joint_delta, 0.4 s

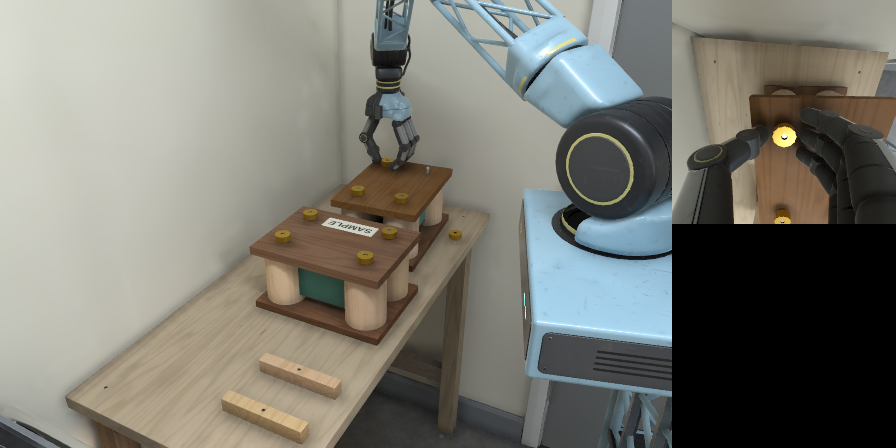R joints 41 56 -28 80 29 52 118, 481 -669 176, -1 1 -100, -97 25 1, 41, tips 0 -32 176, 30 29 178, 0 32 178, -30 29 178. Torso joints 624. Base. Camera 245 782 754, 23 -86 -47, -97 -24 -3

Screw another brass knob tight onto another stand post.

R556480596500396479112499t500500500i500501500m500499500r500501500 B500500500
